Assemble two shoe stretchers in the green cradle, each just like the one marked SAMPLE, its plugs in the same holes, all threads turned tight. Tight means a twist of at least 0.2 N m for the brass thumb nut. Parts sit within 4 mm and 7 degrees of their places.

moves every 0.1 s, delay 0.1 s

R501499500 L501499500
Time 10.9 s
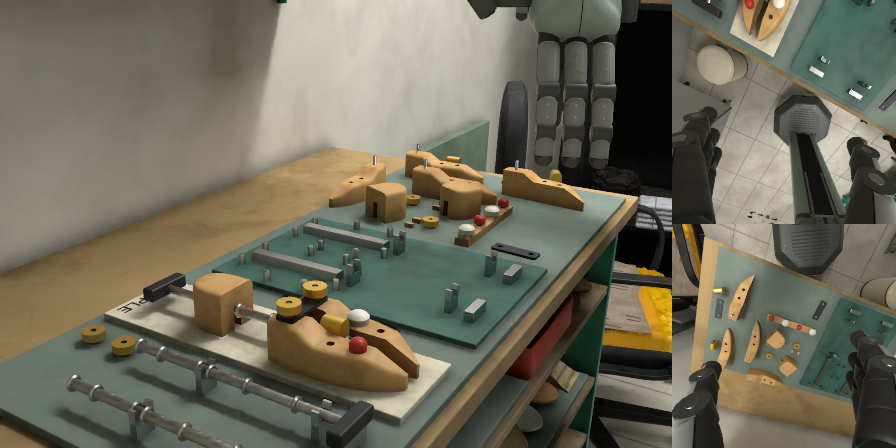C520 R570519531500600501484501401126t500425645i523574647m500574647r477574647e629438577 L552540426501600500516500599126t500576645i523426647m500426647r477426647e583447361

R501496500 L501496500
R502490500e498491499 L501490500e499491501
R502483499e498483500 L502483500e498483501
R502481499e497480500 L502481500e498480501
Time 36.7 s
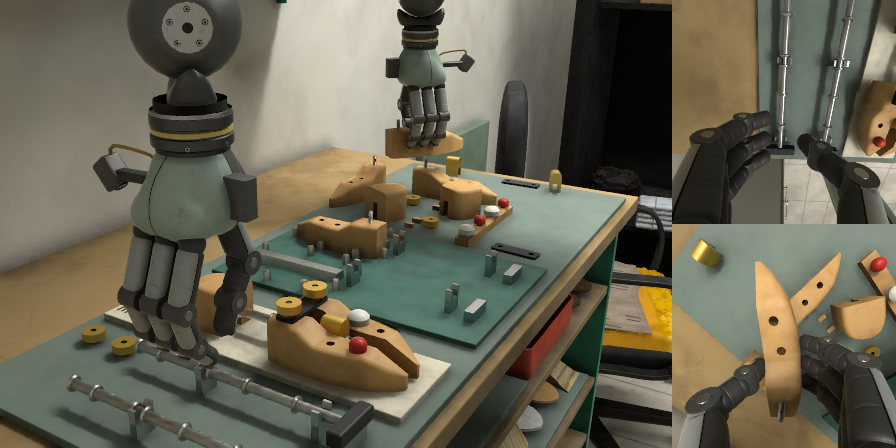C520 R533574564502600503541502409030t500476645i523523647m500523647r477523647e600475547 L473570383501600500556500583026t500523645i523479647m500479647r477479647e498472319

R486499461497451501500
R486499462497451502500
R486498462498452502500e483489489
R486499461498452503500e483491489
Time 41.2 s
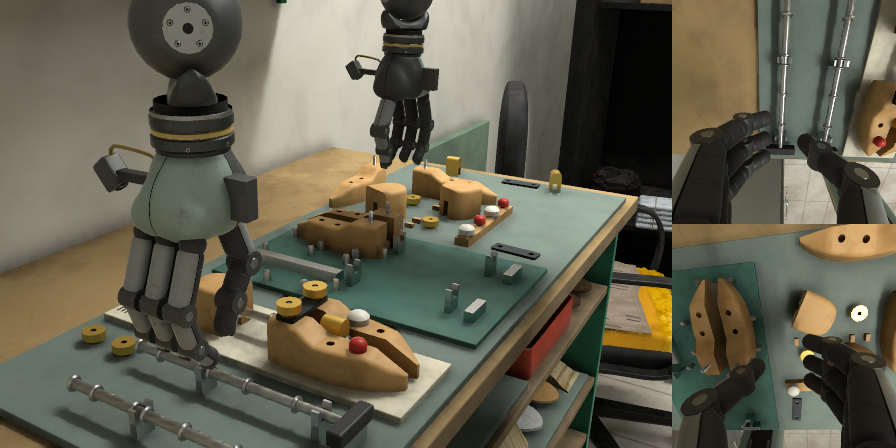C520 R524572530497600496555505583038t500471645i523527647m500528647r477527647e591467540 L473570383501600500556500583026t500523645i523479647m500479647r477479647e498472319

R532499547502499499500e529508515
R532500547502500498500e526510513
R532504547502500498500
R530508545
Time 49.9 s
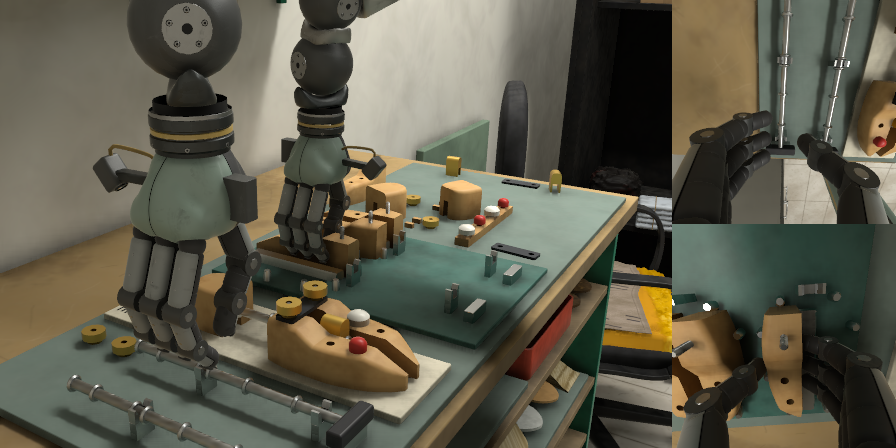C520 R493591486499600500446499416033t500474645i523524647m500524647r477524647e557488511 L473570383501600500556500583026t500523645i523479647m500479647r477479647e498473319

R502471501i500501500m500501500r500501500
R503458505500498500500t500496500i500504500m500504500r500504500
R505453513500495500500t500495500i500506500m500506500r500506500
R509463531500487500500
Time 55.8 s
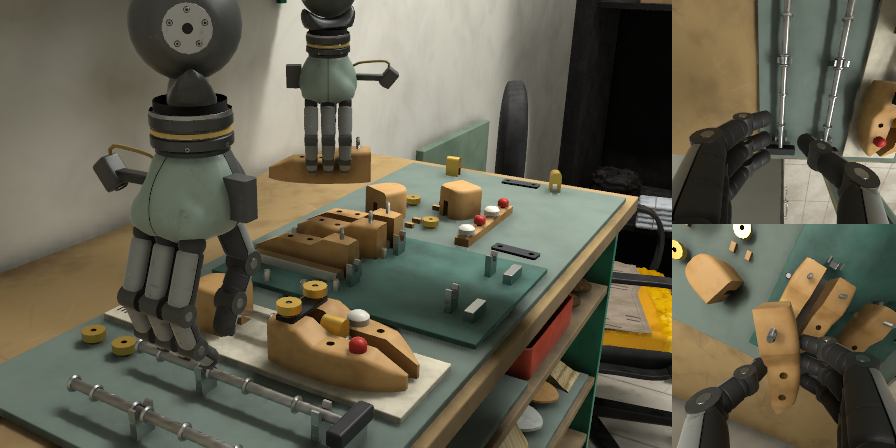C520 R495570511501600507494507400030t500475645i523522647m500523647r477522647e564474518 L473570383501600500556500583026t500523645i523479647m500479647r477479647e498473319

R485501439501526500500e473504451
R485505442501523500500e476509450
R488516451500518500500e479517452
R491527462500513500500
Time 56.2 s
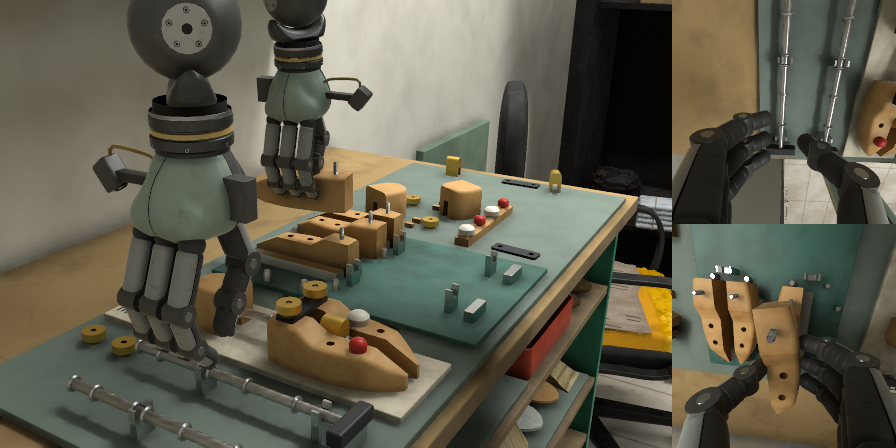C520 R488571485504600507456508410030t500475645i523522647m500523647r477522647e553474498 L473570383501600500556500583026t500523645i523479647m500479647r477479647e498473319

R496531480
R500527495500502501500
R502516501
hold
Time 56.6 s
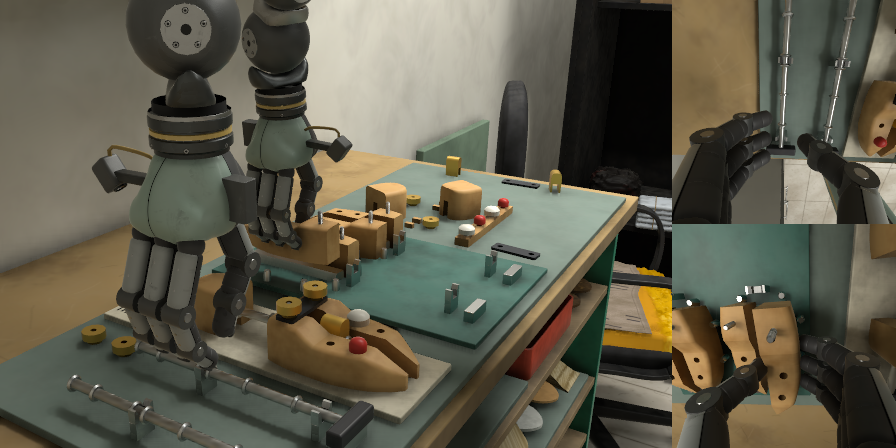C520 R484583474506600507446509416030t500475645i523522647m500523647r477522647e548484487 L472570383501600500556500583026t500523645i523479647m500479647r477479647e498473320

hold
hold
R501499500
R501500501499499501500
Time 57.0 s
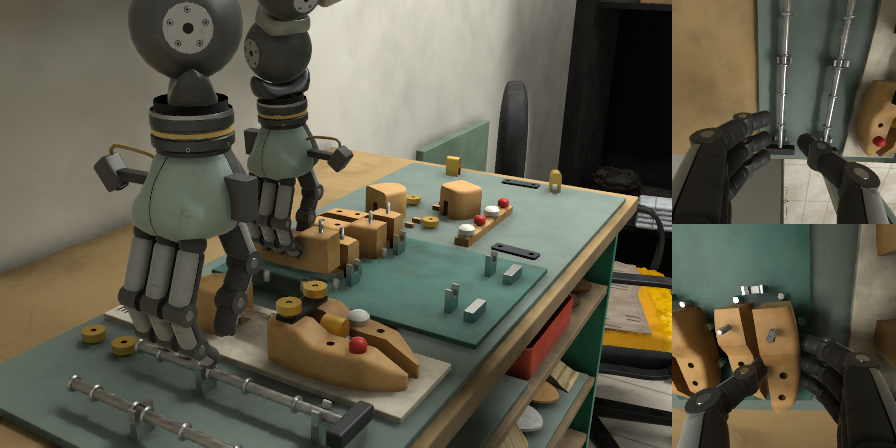C520 R485585474505600507446509417030t500475645i523522647m500523647r477522647e548485488 L473570383501600500556500583026t500523645i523479647m500479647r477479647e498473319

R502501501498499502500
R502502502
R503503501
R502504500
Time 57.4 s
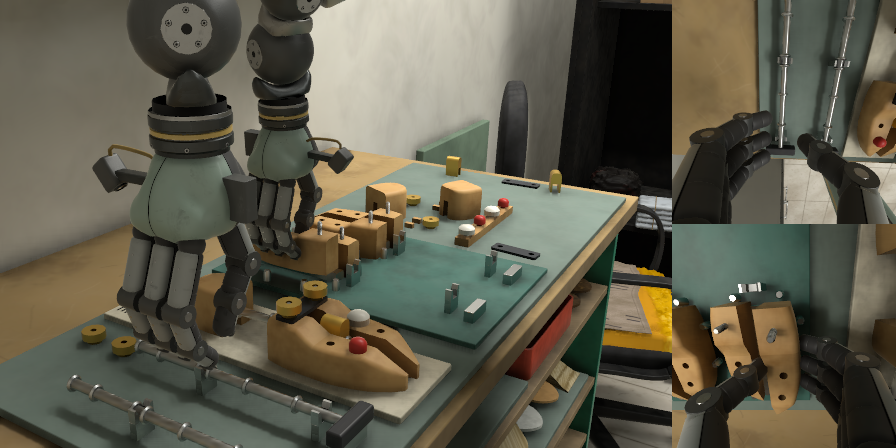C520 R484586475503600505446506416030t500475645i523522647m500523647r477522647e548485490 L473570383501600500556500583026t500523645i523479647m500479647r477479647e498473319

R502504499
R502504500
R502504501
R502505501
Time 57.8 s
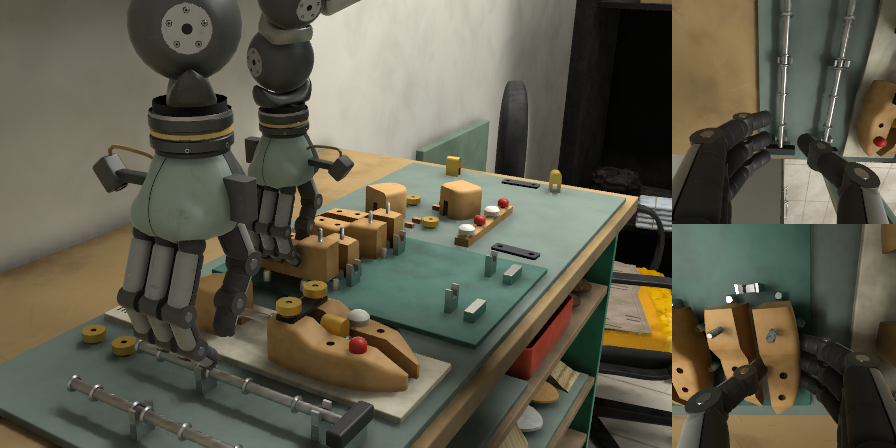C520 R484588474504600505446506416030t500475645i523522647m500523647r477522647e548487489 L473570383501600500556500583026t500523645i523479647m500479647r477479647e498473319

R502505501
R502504500
R502503500
hold
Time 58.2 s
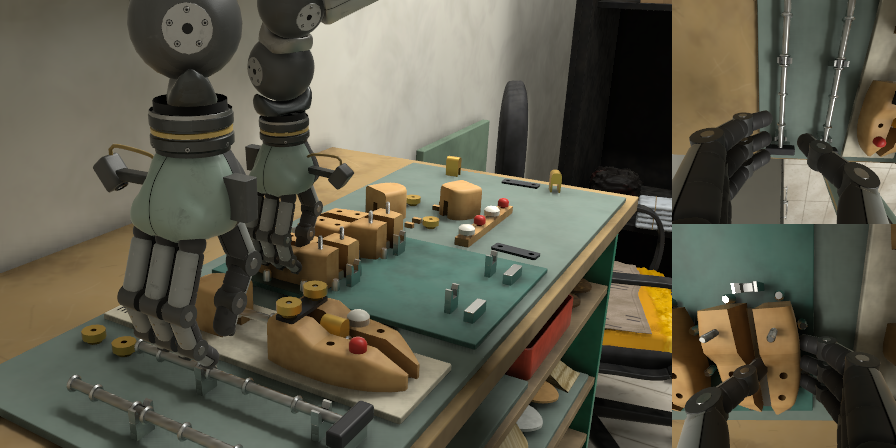C520 R484591475503600505446506416030t500475645i523522647m500523647r477522647e548488489 L473570383501600500556500583026t500523645i523479647m500479647r477479647e498473319

hold
R502499500t500512497i500493498m500493498r500493498 L500499499
R502498500t500504499i500498499m500498499r500498499 L499499499
R502497500t500499500i500501500m500501500r500501500 L500501499
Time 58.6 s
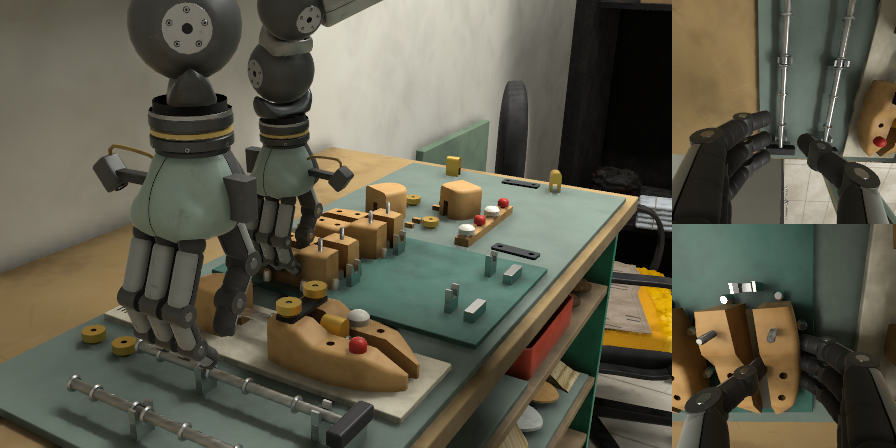C520 R484591475503600505446506416030t500475645i523522647m500523647r477522647e548489489 L472570383501600500556500583026t500523645i523479647m500479647r477479647e498473319

R502495500 L500503499
R502483500t500499500i500501500m500501500r500501500 L501504499e498507501
R503470501i500501500m500501500r500501500 L501505499e498509500
R509456507499496500500t500497500i500504500m500504500r500504500 L502506499
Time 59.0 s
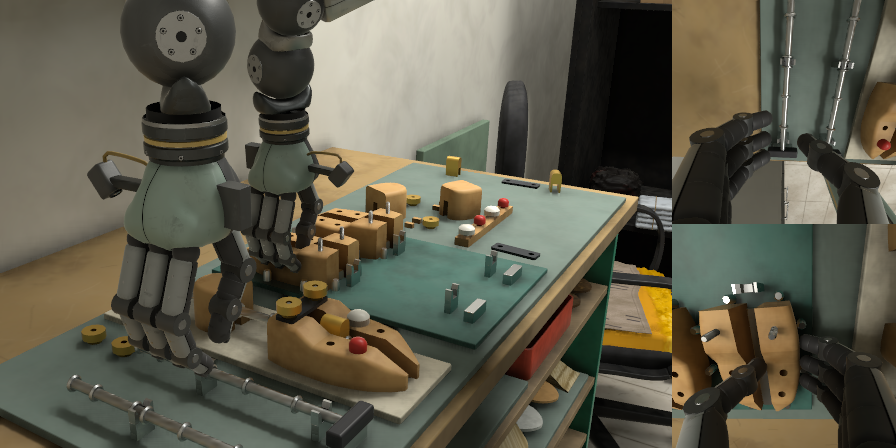C520 R484588474503600505446506416033t500473645i523524647m500524647r477523647e548487489 L472572383501600500556500583026t500523645i523479647m500479647r477479647e498474319

R517450515499492500500m500503500r500505500 L502506500500499500500
R528456528499489500500t500498500r500504500 L502507501
R538468539499486499500e529468547 L501508501
R544482545499484499500e534476549 L501508501
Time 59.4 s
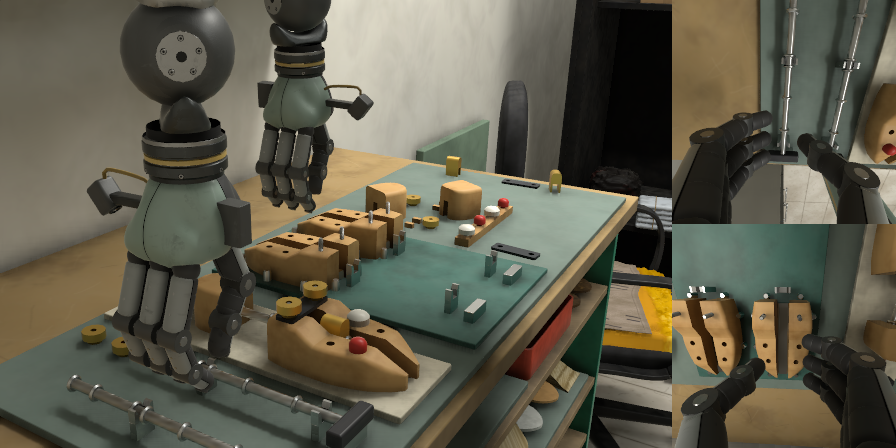C520 R490569480502600505455505411038t500471645i523527647m500527647r477527647e555472502 L472575382501600500556499583026t500523645i523479647m500479647r477479647e497476319

R546491547498483499500e538482548 L501508500
R546497547498482499500 L501509499500499501500e498508501
R546499547499481500500 L501509499e498510501
R546500546499480500500 L502509499e498508501
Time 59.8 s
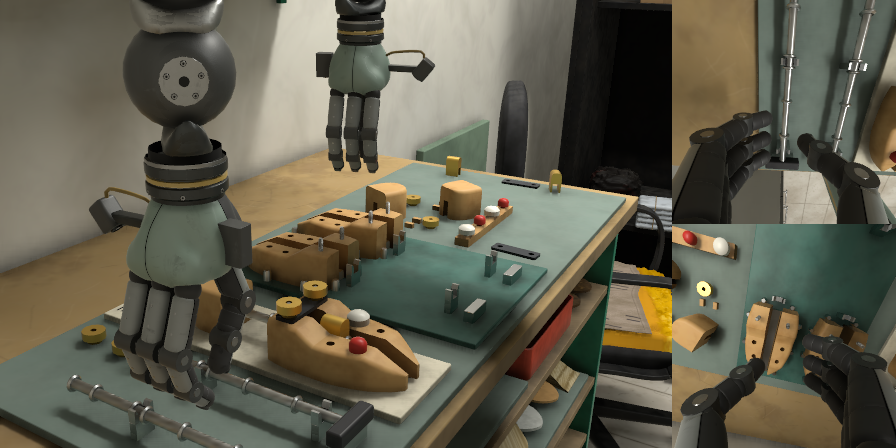C520 R509564500502600503479503402038t500471645i523528647m500527647r477528647e572463524 L471579383501600500555500583026t500523645i523479647m500479647r477479647e497478320

R547499547499480499500 L502507500e497506504
R546499547499481499500 L501507500e497506504
R546500547499481500500 L501506500500499500500e498506502
R546500547499482500500e551508526 L501506500
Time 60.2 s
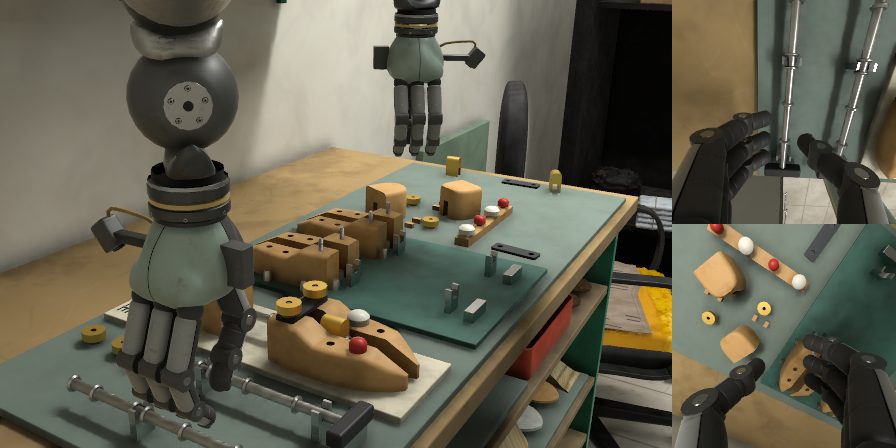C520 R529564520501600502509502400038t500471645i523528647m500527647r477528647e592460539 L471583382500600500555500584026t500523645i523479647m500479647r477479647e496481320

R545500546499484500500e550513523 L502505500
R545504546499486500500e547510517 L501504501
R541507542500488500500e542509512 L501503501
R532511532500491500500e530514509 L501503500
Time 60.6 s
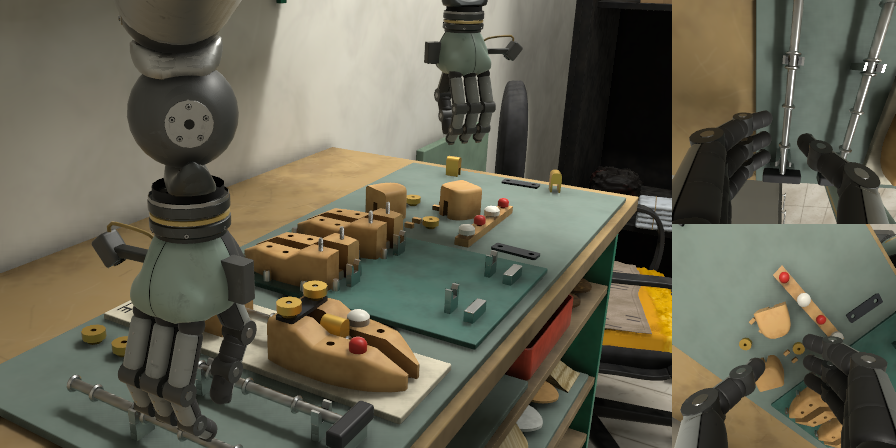C520 R548565540500600500533500406038t500471645i523528647m500527647r477528647e615463548 L471586382501600500554500584026t500523645i523479647m500479647r477479647e496482320

R520515519500495500500e517518507 L501503499
R509510508e504511503
R503503502e499505501
hold
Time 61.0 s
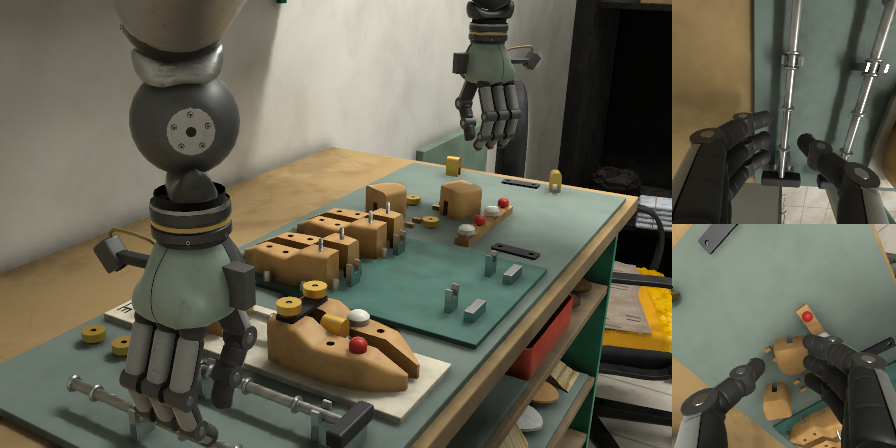C520 R558571550500600499541499409038t500471645i523528647m500527647r477528647e626469552 L472587383501600500554500584026t500523645i523479647m500479647r477479647e495483321

hold
hold
hold
L501508500e498506501
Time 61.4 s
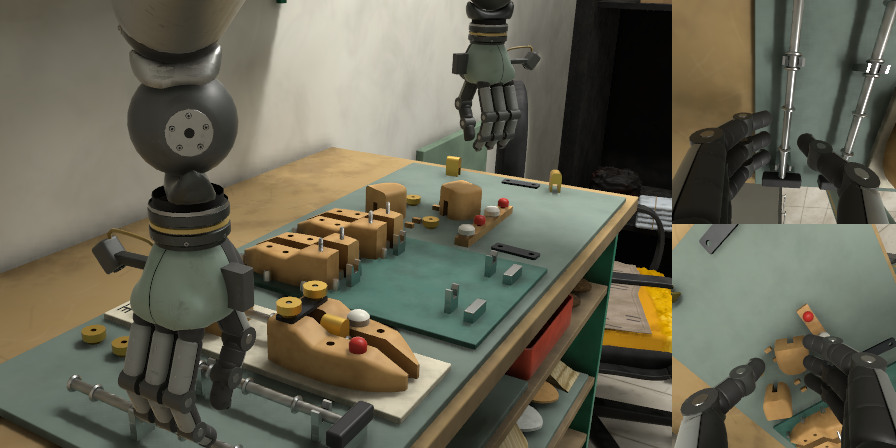C520 R558570550500600500541500409038t500471645i523528647m500527647r477528647e626469552 L471587382501600500554500584026t500523645i523479647m500479647r477479647e495483321

L501516500e497511502
L501518500e496511505
L501515501e496508505
L501509500e497503504
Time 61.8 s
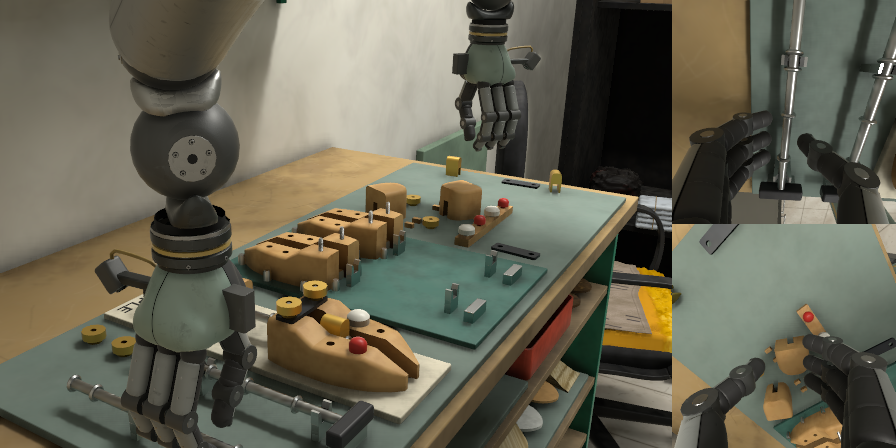C520 R558571550500600500541500409038t500471645i523528647m500527647r477528647e626469552 L472593383501600500554500584026t500523645i523479647m500479647r477479647e495486322

hold
hold
hold
hold
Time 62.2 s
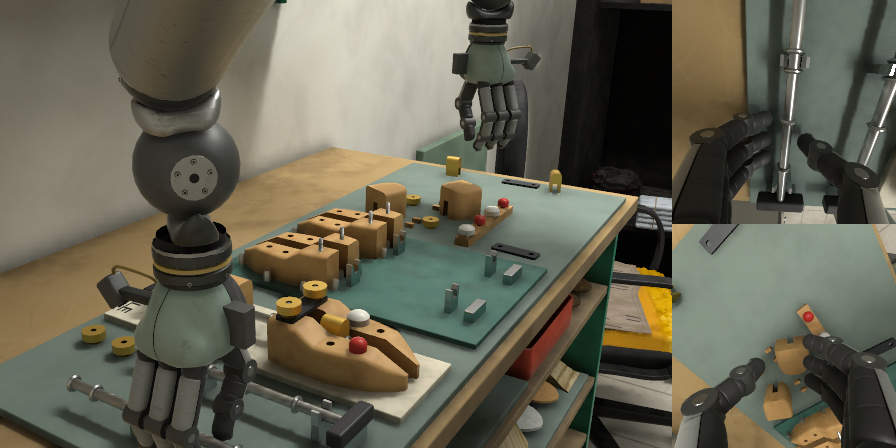C520 R558571550500600500541500409038t500471645i523528647m500527647r477528647e626469552 L472595383501600500554500584026t500523645i523479647m500479647r477479647e494487322

hold
Lt500496500i500504500m500504500r500504500
Lt500495500i500505500m500505500r500505500
Lt500495500i500505500m500505500r500505500
Lt500495500i500506500m500506500r500506500
Lt500495500i500505500m500505500r500505500
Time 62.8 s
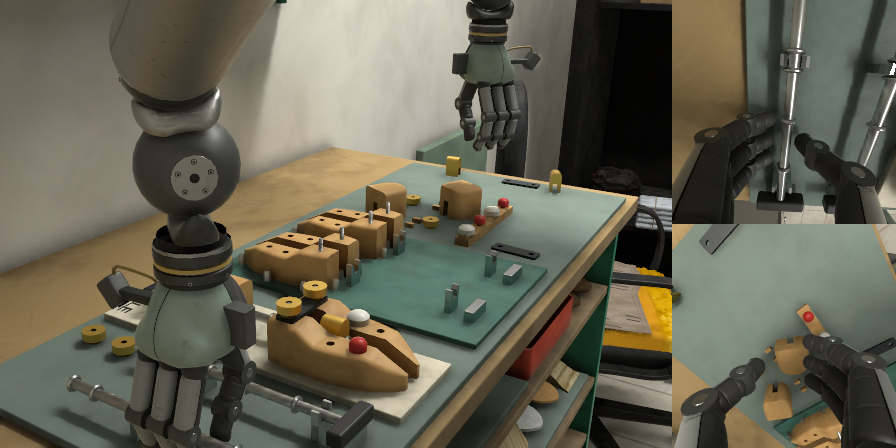C520 R558571550500600500541500409038t500471645i523528647m500527647r477528647e626469552 L472595383501600500554500584018t500519645i523483647m500483647r477483647e494487322

Lt500495500i500506500m500506500r500506500
Lt500495500i500506500m500506500r500506500
Lt500499500i500501500m500506500r500506500
Lm500506499r500506499
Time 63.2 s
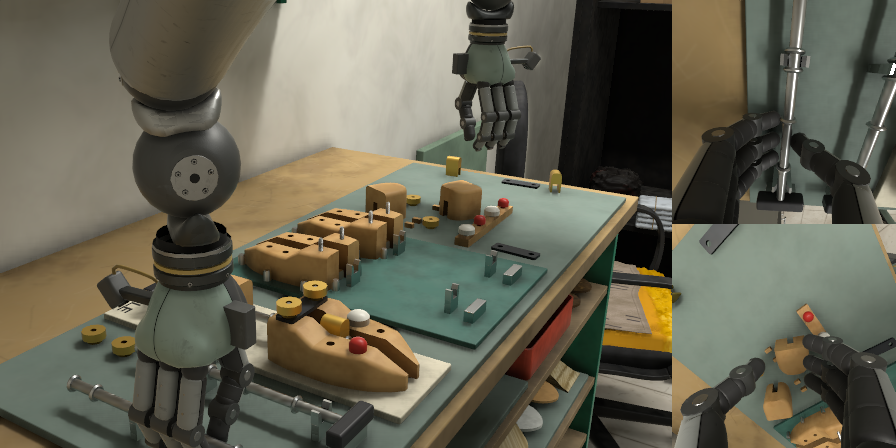C520 R558571550500600500541500409038t500471645i523528647m500527647r477528647e626469552 L472595383501600500554500584008t500515645i523488647m500489647r477489647e494487322

Lt500495498i500504498m500502499r500502499
Lt500487495i500509497m500505498r500505498
Lt500480491i500512496m500507496r500507496
L501492500t500479490i500512496m500509496r500509496
L501480500i500512495m500510495r500510495
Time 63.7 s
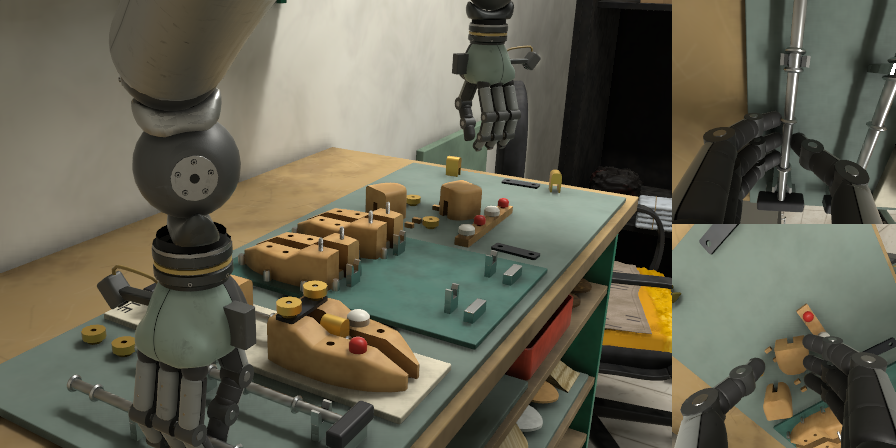C520 R558571550500600500541500409038t500471645i523528647m500527647r477528647e626469552 L472595383501600500554500584005t500514645i523489647m500492647r477492647e494487322

L504467505
L510456513
L517455525
L524463536500500500500e488482523
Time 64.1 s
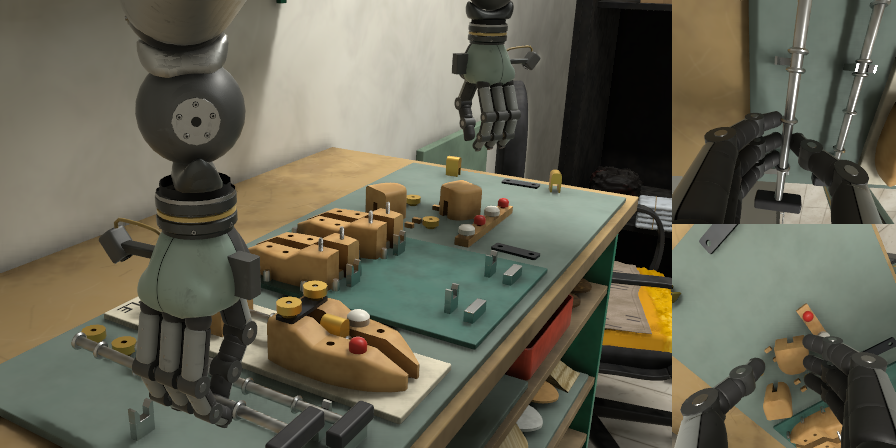C520 R558570549500600500541500409038t500471645i523528647m500527647r477528647e626469552 L473583385501600500554499584004t500513645i523489647m500492646r477491647e495484321

L529475545e482483535
L531485549e481477546
L532493550e481480552
L532496549e484486555
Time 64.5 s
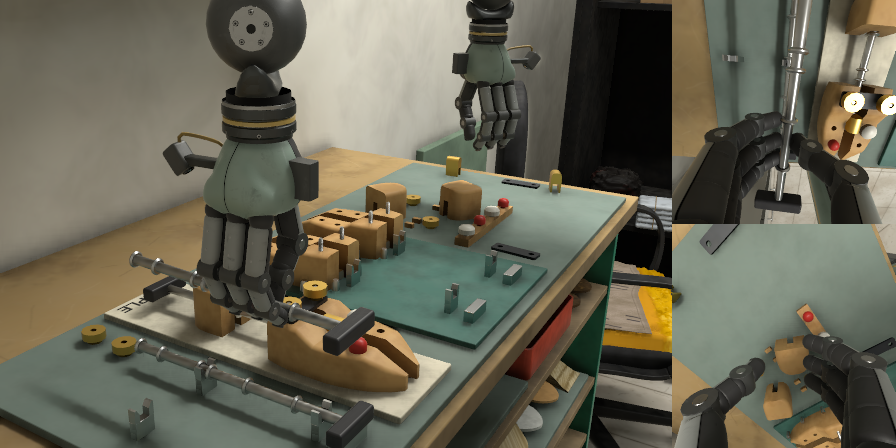C520 R558570550500600500541500409038t500471645i523528647m500527647r477528647e626469552 L485572403500600500554500584004t500513645i523489647m500492646r477491647e489476334

L533497549e487492557
L533499549e491495560
L533499549
L533499550500500500500
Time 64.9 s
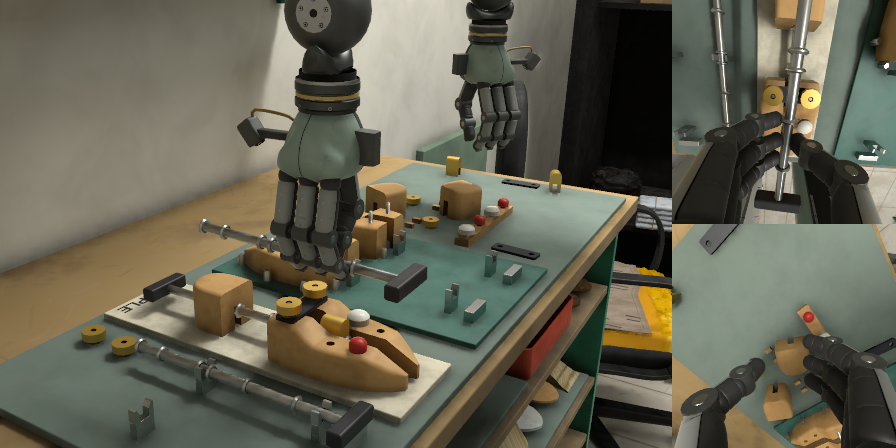C520 R558571550500600500541500409038t500471645i523528647m500527647r477528647e626469552 L498571425500600499554500584004t500513645i523489647m500492646r477491647e483471359

L533499549
L533501550
L530506546
L527515540e512509550
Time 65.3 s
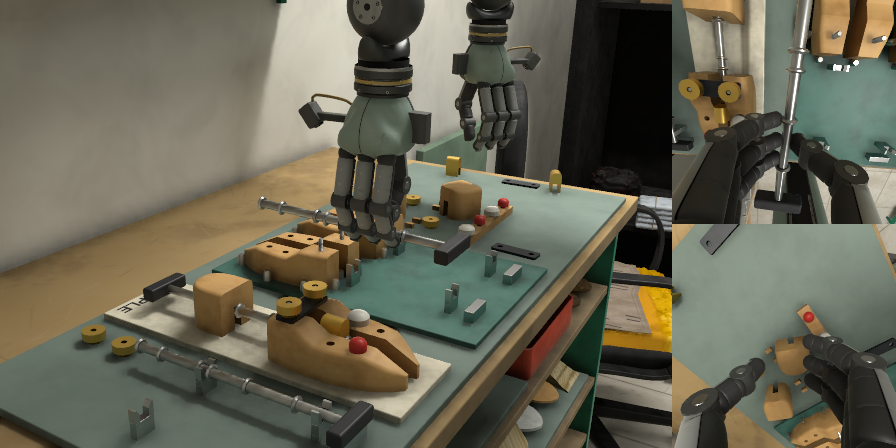C520 R558571550500600500541500409038t500471645i523528647m500527647r477528647e626469552 L512572446500600499554501584004t500513645i523489647m500492646r477491647e485471385

L519522527
L508524510
L501519500
hold
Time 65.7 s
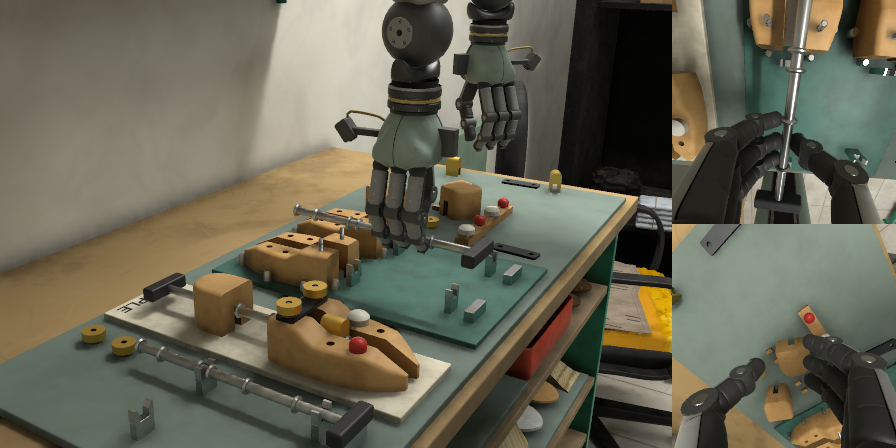C520 R558571550500600499541500409038t500471645i523528647m500527647r477528647e626469552 L521580459500600499554501584004t500513645i523489647m500492646r477491647e488477401

hold
L501498499
hold
L501499499
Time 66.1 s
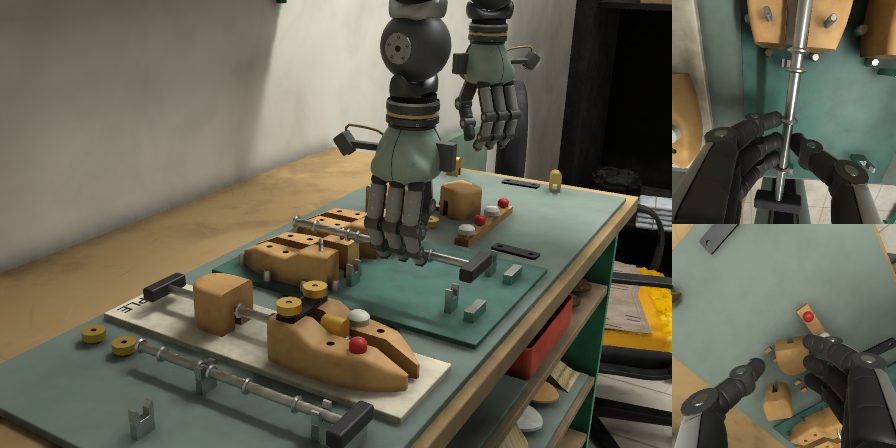C520 R558571550500600500541500409038t500471645i523528647m500527647r477528647e626469552 L521583459500600499554500584004t500513645i523489647m500492646r477491647e488478401

L501500498501500501500
L502501497
L502503497501499501500
L501504498
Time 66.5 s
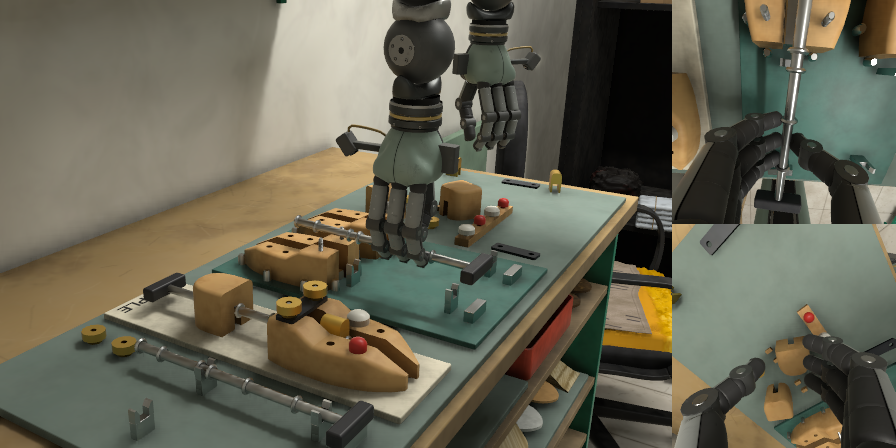C520 R558571550500600499541500409038t500471645i523528647m500527647r477528647e626469552 L521584459499600500554500584004t500513645i523489647m500492646r477491647e488479401

L500504499
L500504499
L500504498
L500504498
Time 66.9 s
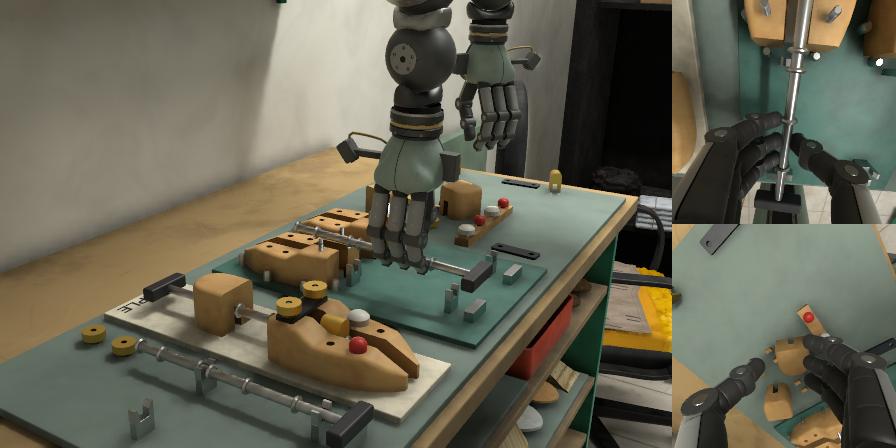C520 R558571550500600499541500409038t500471645i523528647m500527647r477528647e626469552 L521586459499600500553500585004t500513645i523489647m500492646r477491647e488480402

L501504498
L501505498
L500505498
L500504499
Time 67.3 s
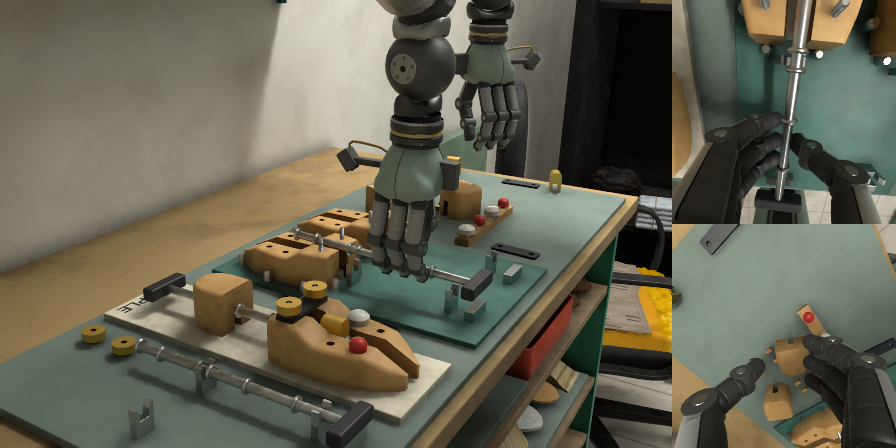C520 R558571550500600499541500409038t500471645i523528647m500527647r477528647e626469552 L521589458499600500553500585004t500513645i523489647m500492646r477491647e488482402

L501504499
L501504499
L501504499
L501504499
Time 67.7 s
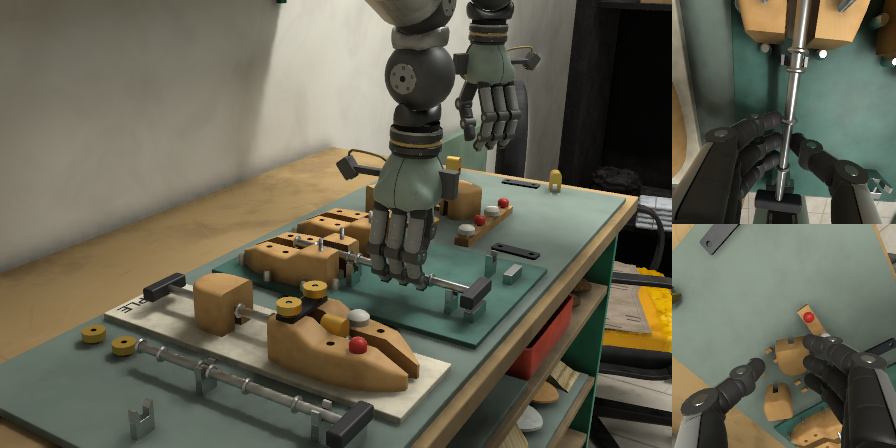C520 R558571550500600499541500409038t500471645i523528647m500527647r477528647e626469552 L521591458499600500553500585004t500513645i523489647m500492646r477491647e488484403

L500504498
L500503498
hold
L500500499500501500500
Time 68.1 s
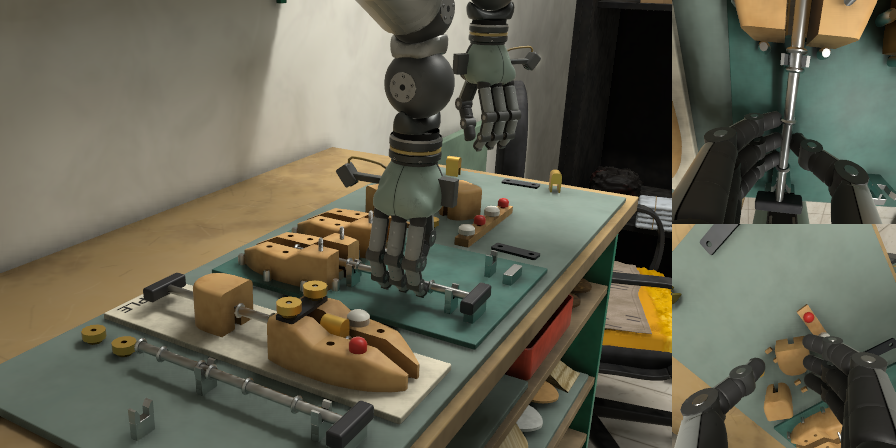C520 R558571550500600499541500409038t500471645i523528647m500527647r477528647e626469552 L521593458499600500553500585004t500513645i523489647m500492646r477491646e488485403

hold
hold
hold
hold
L501498498
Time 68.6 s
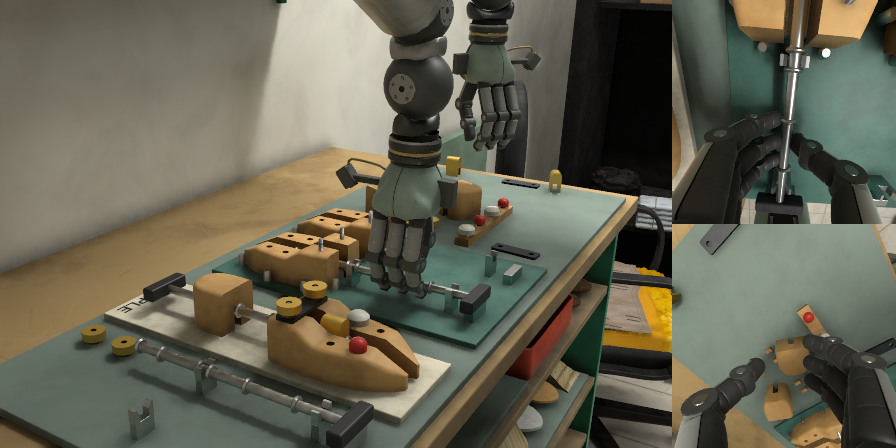C520 R558571550500600499541500409038t500471645i523528647m500527647r477528647e626469552 L521593458499600500554500584004t500513645i523489647m500492646r477492646e488485403

hold
L500499498
L500499498
hold
hold
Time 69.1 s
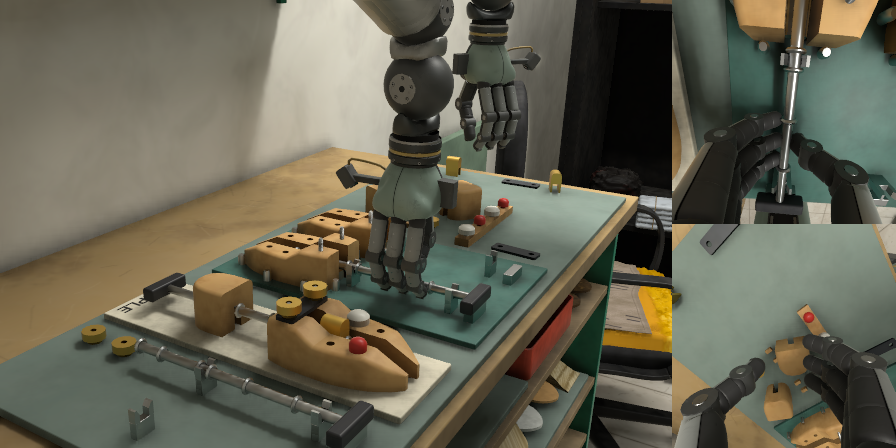C520 R558571550500600499541500409038t500471645i523528647m500527647r477528647e626469552 L521593458499600500554500584004t500513645i523489647m500492646r477492646e488485403

Lt500490496i500506498m500505498r500505498
Lt500499500i500501500m500501500r500501500
L501497498t500501500i500499500m500499500r500499500
L501495498
L500486498t500500499i500499499m500499499r500499499
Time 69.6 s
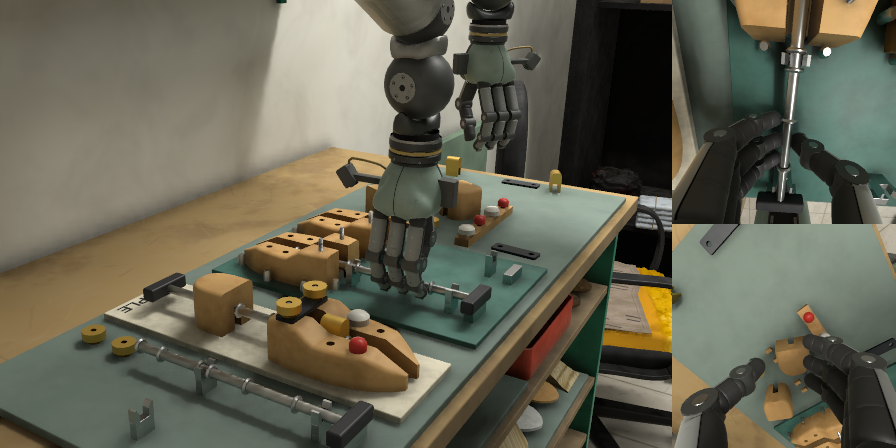C520 R558571550500600499541500409038t500471645i523528647m500527647r477528647e626469552 L521593458499600500554500584007t500516646i523488648m500490647r477490647e488485403

L498475496t500500499i500499499m500499499r500499499
L492468485t500504500i500495500m500494500r500494500
L484468473t500508500i500492500m500489501r500490501
L477475462i500492500r500490501
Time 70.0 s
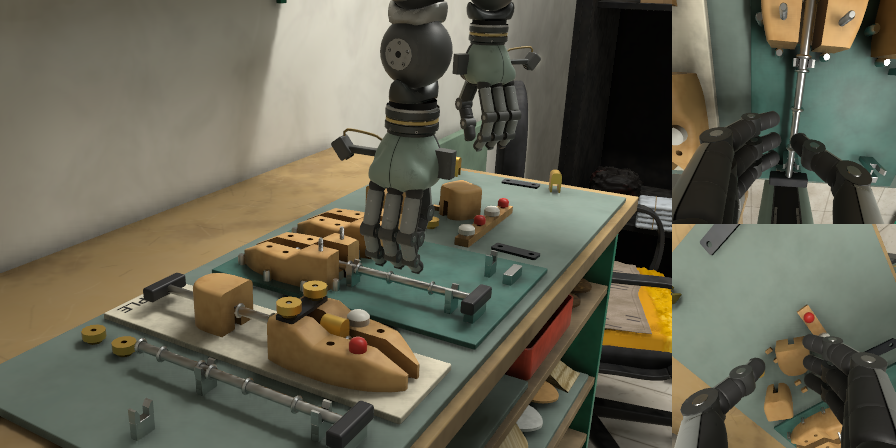C520 R558571550500600499541499409038t500471645i523528647m500527647r477528647e626469552 L518582454499600500554500584011t500517645i523485647m500488646r477488646e487479398

L472485454t500505500m500493500
L470492451t500502500e493492445
L470496451500500499500i500499500e497495444
L470499451
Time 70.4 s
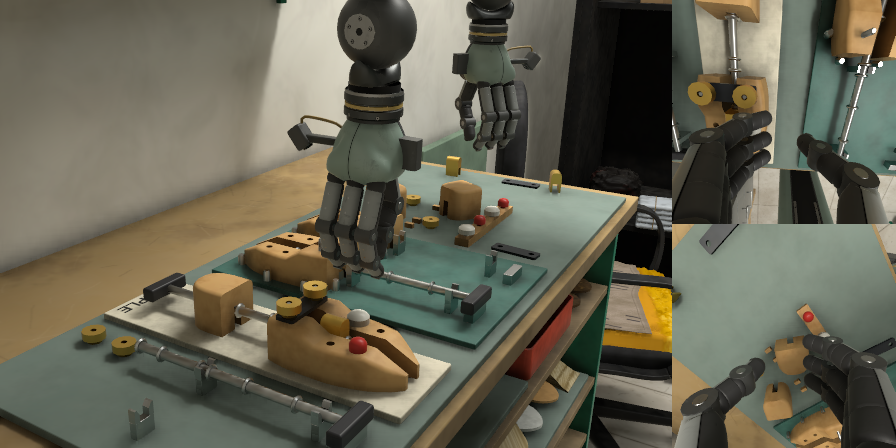C520 R558570550500600499541500409038t500471645i523528647m500527647r477528647e626469552 L506576435499600501554500584025t500523645i523479647m500480646r477479647e483473376

L470501450499500499500
L470502451
L470505452
L472512455
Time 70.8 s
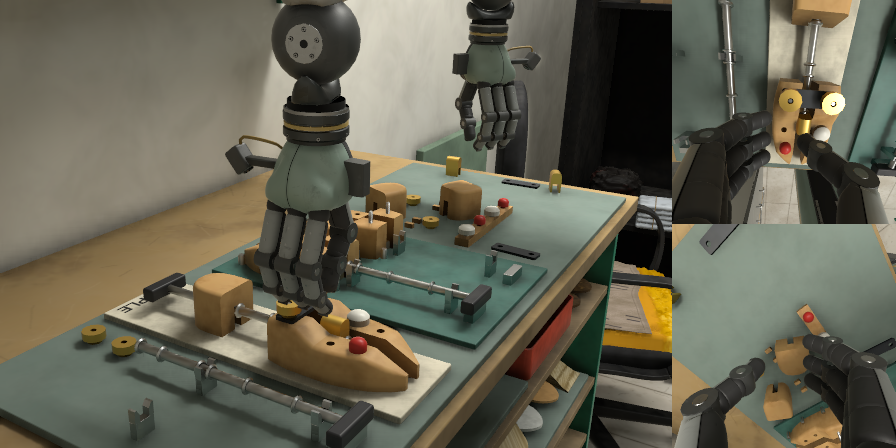C520 R558571550500600499541500409038t500471645i523528647m500527647r477528647e626469552 L493577415501600500554499584026t500523645i523479647m500479646r477479647e484475350

L476517461e510510467
L485521474e505509485
L492521487
L498513495
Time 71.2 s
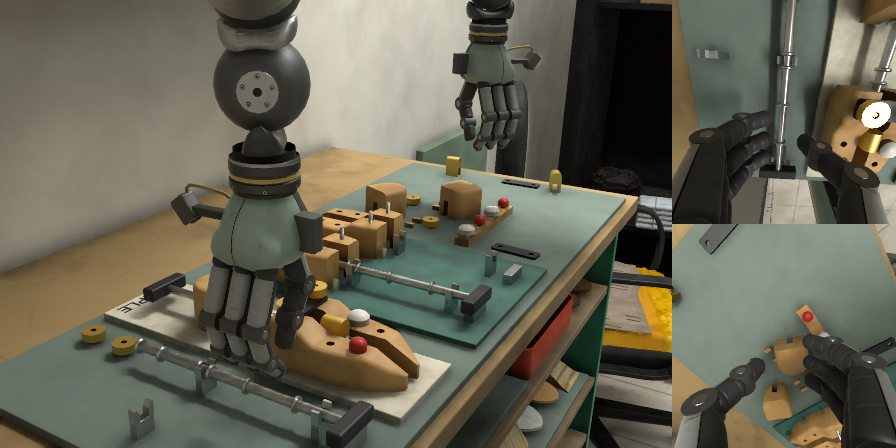C520 R558570549500600500541500409038t500471645i523528647m500527647r477528647e626469552 L484585401501600500554499584026t500523645i523479647m500479646r477479647e488479335

R501500500
L501499500500500500500
hold
hold
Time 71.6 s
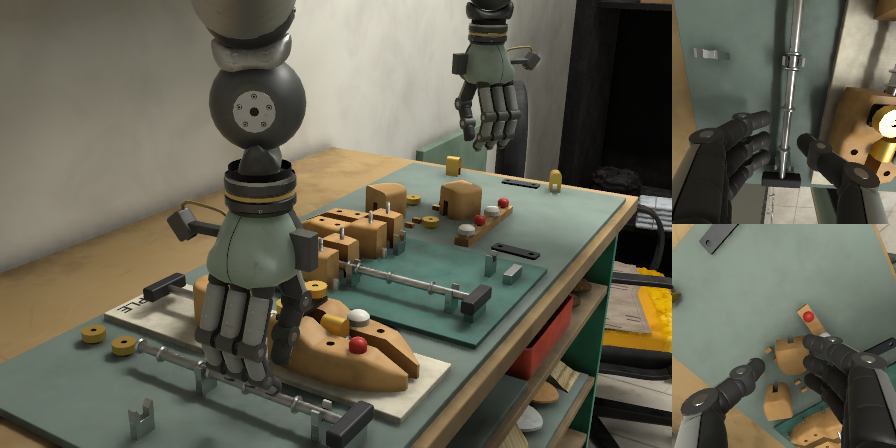C520 R558571550500600500541500409038t500471645i523528647m500527647r477528647e626469552 L483587400501600500554499584026t500523645i523479647m500479646r477479647e488481335

hold
hold
L502499501
hold
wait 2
